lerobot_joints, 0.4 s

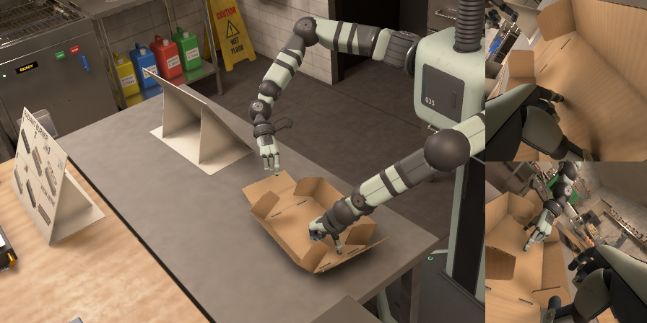R joints 112 55 36 90 -4 -36 -99, 533 -222 123, 13 32 -94, 36 87 35, 29, tips 13 11 91, 13 68 91, 6 36 62, -8 34 55. L joints 99 11 40 80 5 -17 -85, 521 0 10, 0 2 -100, -21 98 2, 61, tips 13 10 102, 13 -91 103, 5 -37 63, -9 -34 56. Torso joints 753. Base. Camera 1104 931 1090, -31 -76 -58, -87 46 -14
{"right_j1.pos": 112.0, "right_j2.pos": 55.2, "right_j3.pos": 36.1, "right_j4.pos": 90.2, "right_j5.pos": -4.0, "right_j6.pos": -35.6, "right_j7.pos": -98.6, "right_grip.pos": 36, "right_thumb_x.pos": 13.1, "right_thumb_y.pos": 10.5, "right_thumb_z.pos": 90.6, "right_index_x.pos": 13.0, "right_index_y.pos": 68.2, "right_index_z.pos": 91.3, "right_middle_x.pos": 5.5, "right_middle_y.pos": 36.2, "right_middle_z.pos": 61.9, "right_ring_x.pos": -8.4, "right_ring_y.pos": 33.8, "right_ring_z.pos": 55.5, "left_j1.pos": 99.2, "left_j2.pos": 11.1, "left_j3.pos": 39.6, "left_j4.pos": 79.6, "left_j5.pos": 5.4, "left_j6.pos": -16.8, "left_j7.pos": -84.9, "left_grip.pos": 76, "left_thumb_x.pos": 12.8, "left_thumb_y.pos": 9.8, "left_thumb_z.pos": 102.4, "left_index_x.pos": 13.1, "left_index_y.pos": -91.0, "left_index_z.pos": 103.0, "left_middle_x.pos": 5.2, "left_middle_y.pos": -36.8, "left_middle_z.pos": 62.8, "left_ring_x.pos": -8.6, "left_ring_y.pos": -34.0, "left_ring_z.pos": 55.9, "t1.pos": 753.1, "forward.pos": 0.0, "left.pos": 0.0, "turn_left.pos": 0.0}

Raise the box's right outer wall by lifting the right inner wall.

{"right_j1.pos": 104.9, "right_j2.pos": 55.0, "right_j3.pos": 32.1, "right_j4.pos": 74.8, "right_j5.pos": -7.5, "right_j6.pos": -47.0, "right_j7.pos": -103.0, "right_grip.pos": 36, "right_thumb_x.pos": 13.2, "right_thumb_y.pos": 10.7, "right_thumb_z.pos": 90.6, "right_index_x.pos": 13.0, "right_index_y.pos": 68.6, "right_index_z.pos": 91.4, "right_middle_x.pos": 5.5, "right_middle_y.pos": 36.3, "right_middle_z.pos": 61.4, "right_ring_x.pos": -8.4, "right_ring_y.pos": 33.8, "right_ring_z.pos": 55.3, "left_j1.pos": 98.3, "left_j2.pos": 10.5, "left_j3.pos": 39.3, "left_j4.pos": 78.8, "left_j5.pos": 5.6, "left_j6.pos": -17.2, "left_j7.pos": -85.0, "left_grip.pos": 58, "left_thumb_x.pos": 11.9, "left_thumb_y.pos": 5.0, "left_thumb_z.pos": 103.3, "left_index_x.pos": 15.6, "left_index_y.pos": -91.2, "left_index_z.pos": 101.9, "left_middle_x.pos": 5.2, "left_middle_y.pos": -36.8, "left_middle_z.pos": 62.9, "left_ring_x.pos": -8.6, "left_ring_y.pos": -33.7, "left_ring_z.pos": 55.4, "t1.pos": 752.5, "forward.pos": 0.0, "left.pos": 0.1, "turn_left.pos": 0.0}
